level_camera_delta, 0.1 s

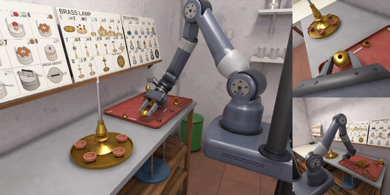R -6 372 904, -59 64 -50, -65 -1 76, 50. Base. Camera 427, 0 31 95, 100 0 0

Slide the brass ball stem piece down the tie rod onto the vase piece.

R487454476500500500470
